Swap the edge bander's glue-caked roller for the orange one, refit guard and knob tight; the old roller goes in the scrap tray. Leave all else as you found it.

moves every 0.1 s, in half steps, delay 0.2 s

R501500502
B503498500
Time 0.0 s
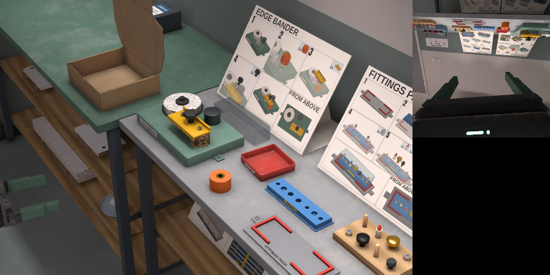C534 R422706517590507542457516589110e360612519

B511492500
B523483500
B533475501
B540470501
B545467500
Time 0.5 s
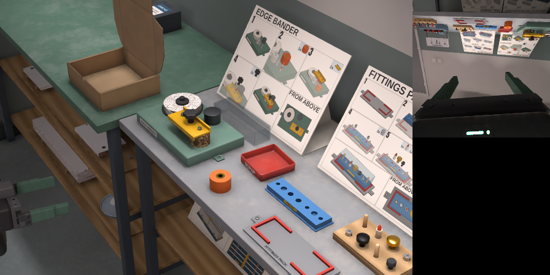C534 R432706513590507542457516589110e371612515

B548465500
B547465501
B544467501
B538472501
B529479500
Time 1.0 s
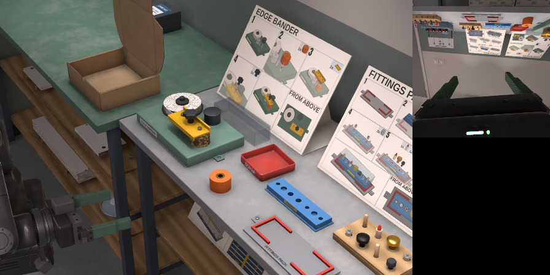C534 R463706502590507543457516589110e401612504

B519486500
B508494500
hold
hold
hold
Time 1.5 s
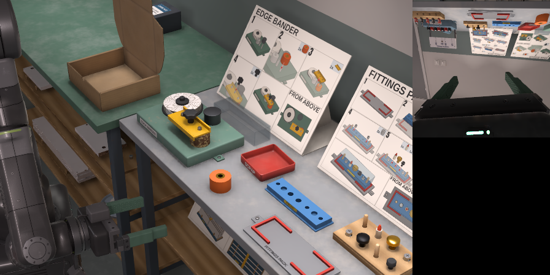C534 R473706498590507543457516589110e411612501

hold
hold
hold
R504502511501496504500
R510506522503490508500
R518510538504480511500
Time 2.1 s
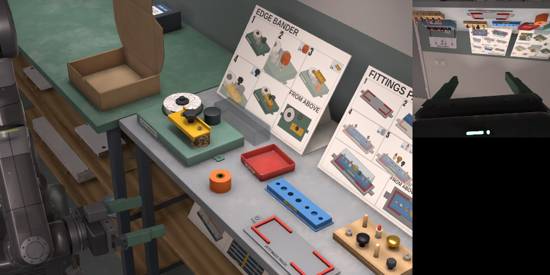C534 R473706499590507543456515589110e411612501

R520516550506474517500
R522520556506472521500
R521520558504470522500
R519520559504470522500
R517522558502472523500
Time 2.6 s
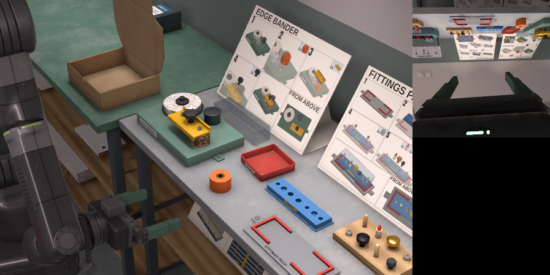C534 R478710510577517562437503577110e420612505

R514522557500472523500
R512522557498472524500
R512522555496472523500
R510522556494472524500
R510520556492474524500
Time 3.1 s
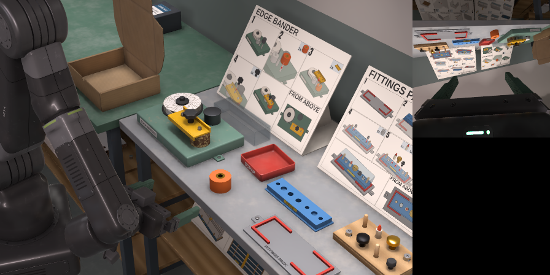C534 R482716526551531580419486557110e430612512

R507520555492474524500
R506522553489474523500
R508522552487474522500
R507522555484476521500
R507522555482476521500
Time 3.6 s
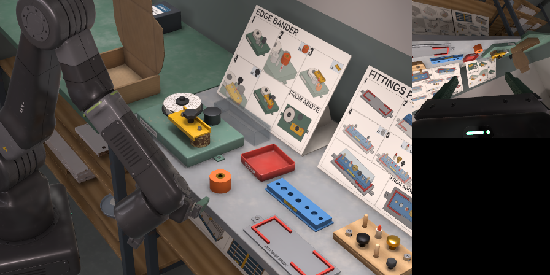C534 R485723541521547586412471537110e439613523

R507520555480476520500
R509518554479476518500
R508518557478476516500
R511518560475478513500
R512518562472478510500
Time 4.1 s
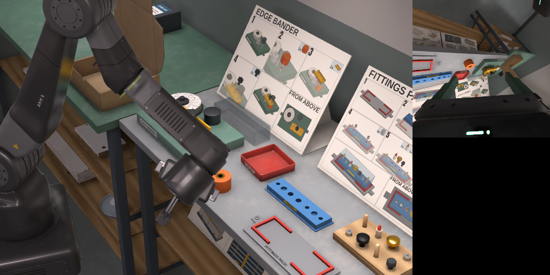C534 R488729556490563577412459523110e447614537

R512516564471478508500
R514514567472480506500
R513512572472480504460
R514510580470480500460
R516508586469480496460
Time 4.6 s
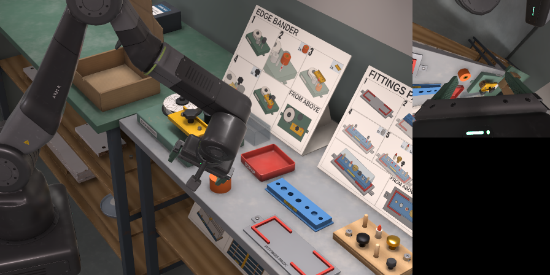C534 R491733574470579554412456516110e450615555

R514506591471480491500
R511502594473482489500
R506500598476484485475
R504498599479486484500
R499496598483486483500
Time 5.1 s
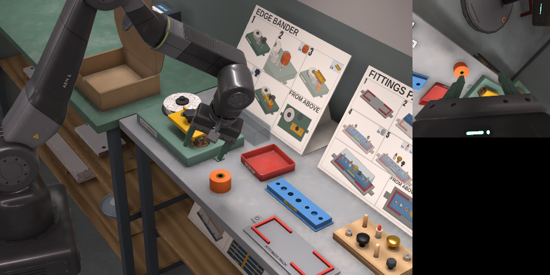C534 R495735599468592523407465510070e447617575

R496494599485486482500
R489490600487488481500
R485490599491490480500
R480488599493490479500
R475488596495490481500
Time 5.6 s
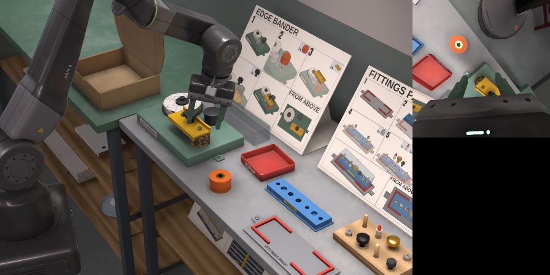C534 R494734627482598504402482502064e439619592

R474488586498490484500
R475488571499492485500
R483494547500496489500
R490500525502498495500
R496504508501498497500
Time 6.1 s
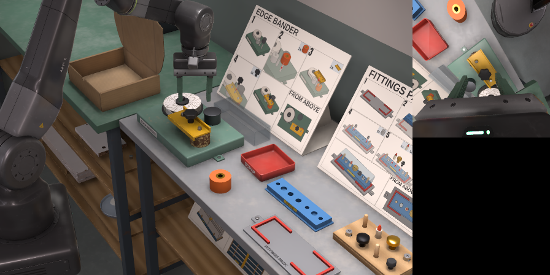C534 R488731651498600499400498494064e431620601

R497504499
hold
hold
R499498498
hold
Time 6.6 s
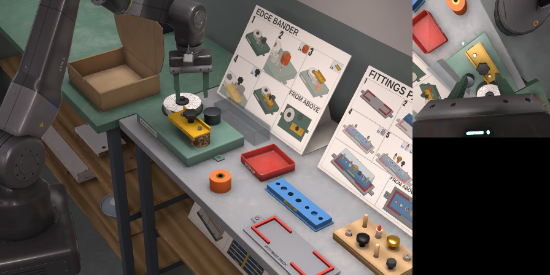C534 R487732653500600500400500493064e430620602

hold
hold
R496498495
R496496495
hold
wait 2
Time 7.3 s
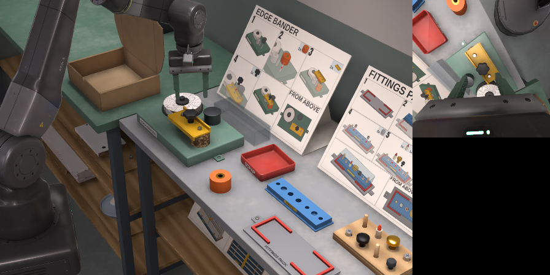C534 R487732652500600500400500493064e430620602

R499502496500496500494
R499506496500488500500
R497510497500480500500
R494514496500472500500
R494518496500468500500
R496518495501466502500
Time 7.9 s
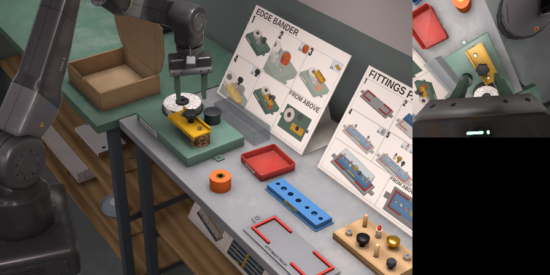C534 R486735652500600500402500478058e431621603

R496518495501466502500
R496520495502468499500
R495528498502472499500
R497536497500478500500
R499534496
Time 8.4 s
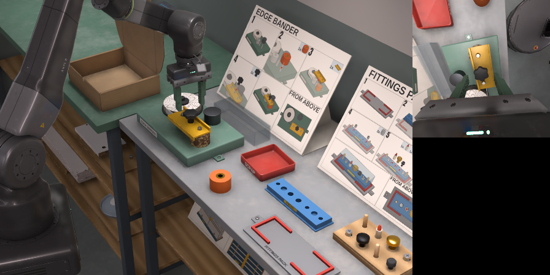C534 R486741652500600500414500449058e432623605

R499524496
R497512497500500500500
hold
hold
R499498498502500499472
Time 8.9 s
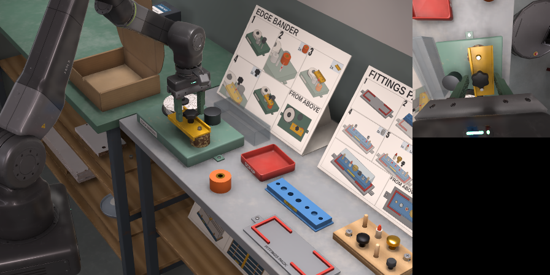C534 R485747652499600500416499445058e434626608

hold
R499498496500500500500
hold
hold
hold
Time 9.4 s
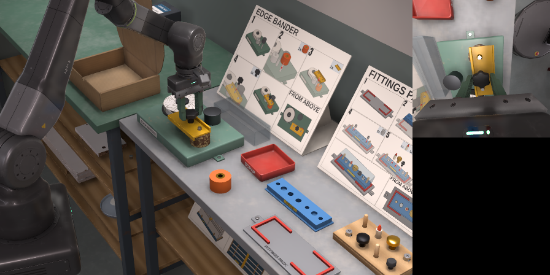C534 R486747652500600501416500445040e434626607

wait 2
R496498495498456501500
R496498495498410501500
R496498495498396501500
R496498495498394501500
R496498495498394501500
R496496495498394501500
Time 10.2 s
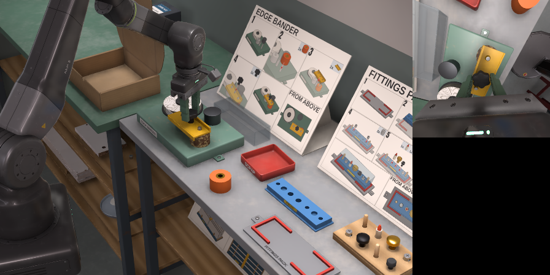C534 R486747652500600500465500406040e434626608

R496496495498394501500
R496496495498394501500
R496496495498394501500
R496496495497394499500
R496496495497394499500
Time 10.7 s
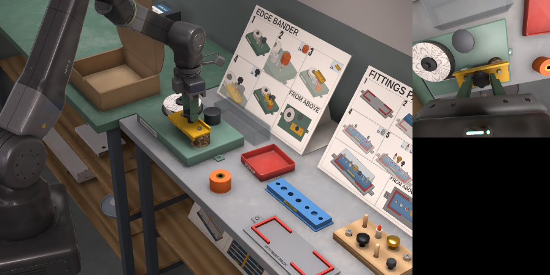C534 R486747652500600501560501420040e434626607

R496496495497394499500
R495496493497394499500
R498496494497394499500
R498496494499394498500
R498496494499394498500
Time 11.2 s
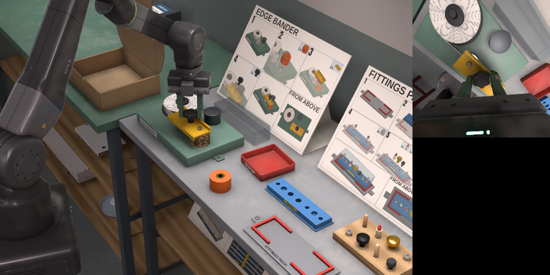C534 R486747652499600500600500508040e434626608

R498496494499394498500
R498496494499394498500
R498496494499394498500
R498496494499392498500
R498496494500392500500
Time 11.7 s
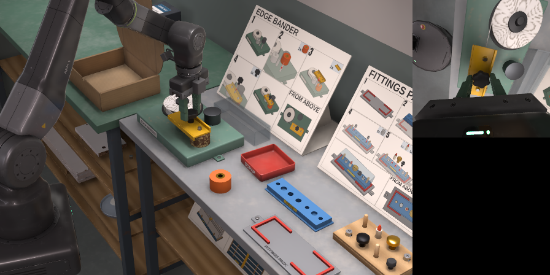C534 R486747652500600500547500588040e434626608

R498496494500394500500
R496496495500394500500
R496496495500402500512
R496496495500440500500
R498496494500478500500
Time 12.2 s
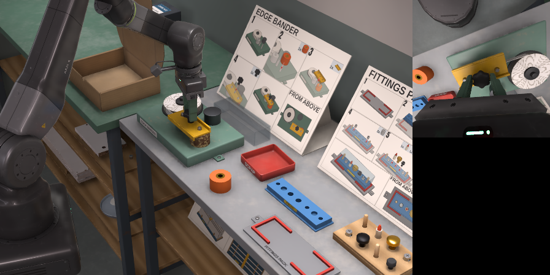C534 R486747652500600500450500587040e434625607

hold
R499500498500506500500
R499500498500544500500
R499498498500586500500
R499498498500602500500
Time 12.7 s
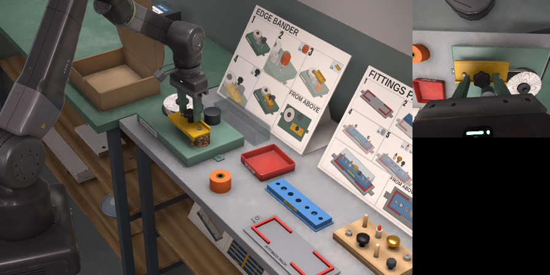C534 R486747651500600500441500581052e434625607

R497498499500604500500
R497498499502604499500
R499498498502604499500
R499498496500606500500
R499498498500606500500
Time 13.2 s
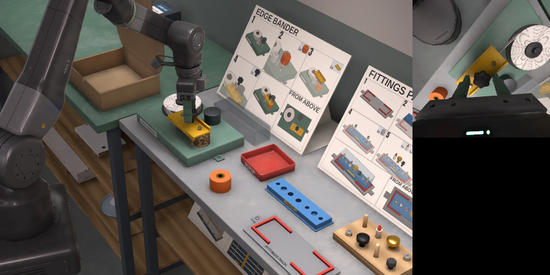C534 R485747652500600500533500594052e433625607

R499498498500604500500
R499498496500604500500
R499498496500604500500
R499498498500604500500
R499498498500604500500
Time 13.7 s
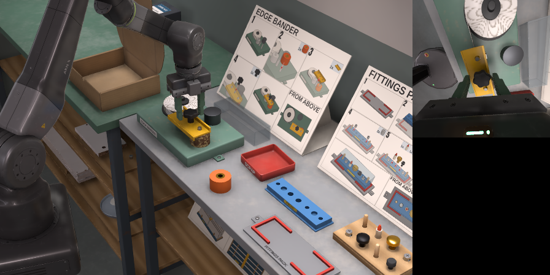C534 R486747651500600500598500522052e434625607

R497498499502604499500
R497498499502606499500
R499498496500606500500
R499498496500604500500
R499498498500604500500
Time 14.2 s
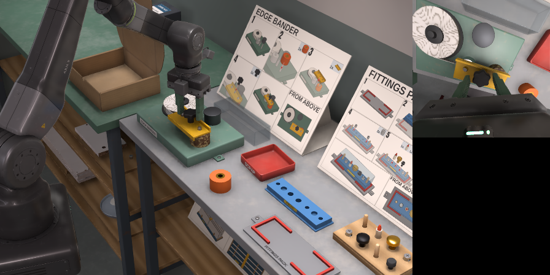C534 R485747652500600500571500429052e434625607

R497498499500604500500
R499498498500604500500
R499498498502604499500
R499498498502606499500
R497498499500606500500
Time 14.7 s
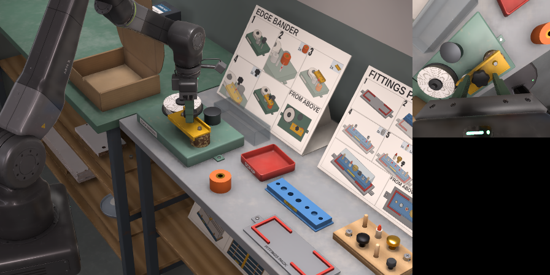C534 R486747652500600499478499402052e434626607

R499498498500604500500
R499498498500604500500
R499498496500598500500
R499498496500560500500
hold
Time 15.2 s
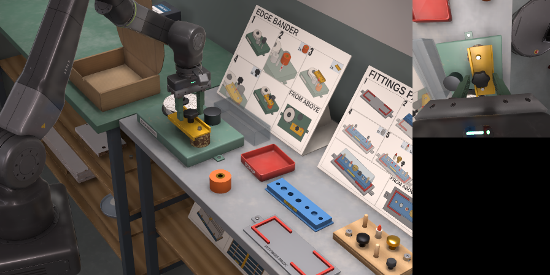C534 R486747652499600500406499466052e434626607

R497498499501502497500
R497498499501500497478
R499498498500500500500
hold
hold
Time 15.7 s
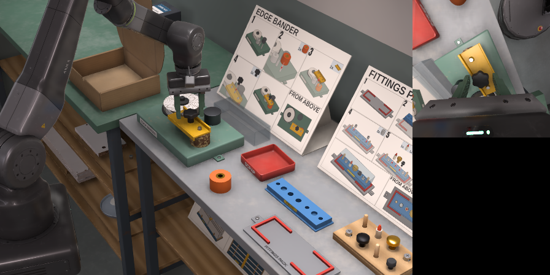C534 R485747652500600500401500483050e434625607

hold
hold
R497498497500454500500
R497498497500410500500
R497498497500396500500
R497498497498394501500
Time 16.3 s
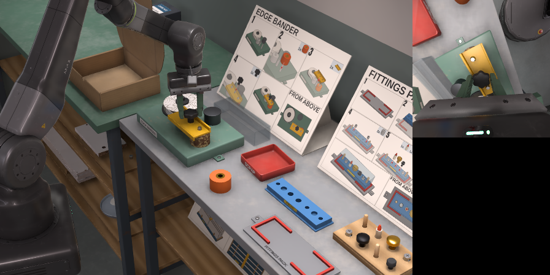C534 R486747652500600500408500460040e434625607

R494498496498394501500
R494498496498394501500
R494498496498394501500
R494498496498394501500
R494498496498394501500
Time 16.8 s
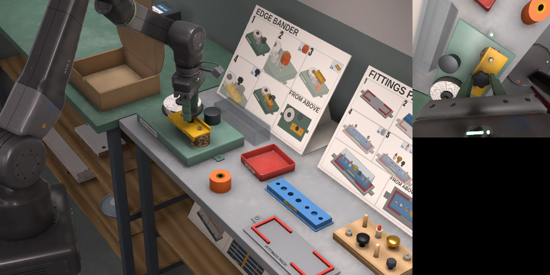C534 R486747652500600500484500401040e434625607

R495498493498394501500
R495498493498392501500
R495498493498392501500
R495498493498394501500
R495498493497394499500
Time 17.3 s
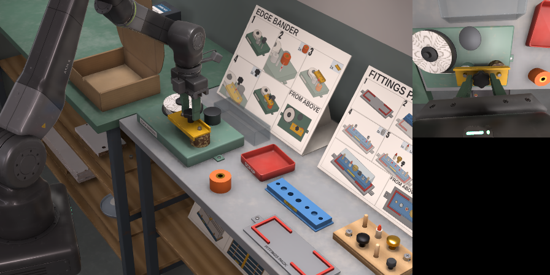C534 R486747652500600501575500434040e434625607

R495498493497394499500
R495498493497394499500
R497498492497394499500
R497498492497394499500
R497498492499394498500
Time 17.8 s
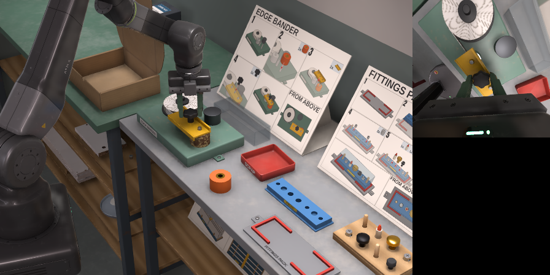C534 R486747652499600501596500528040e434625607

R497498492499394498500
R498498494499394498500
R498498494499394498500
R498498494499392498500
R498498494499392498500
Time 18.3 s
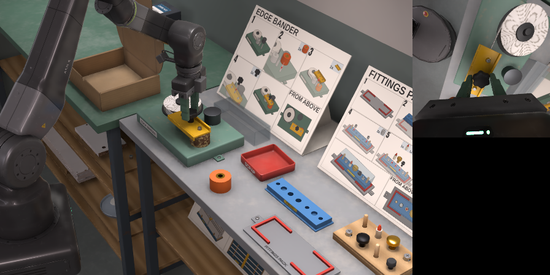C534 R485747652499600500528500596040e434625607

R498498494500394500500
R499498496500402500512
R499498496500438500500
hold
hold
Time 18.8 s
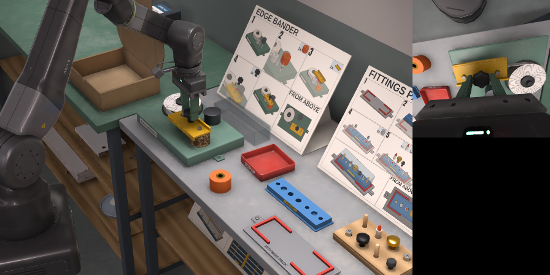C534 R486747652500600500439500579040e433625607

R499498498500506500500
R499498498500544500500
R499498498502584499500
R499498498502602499500
R499498496500604500500
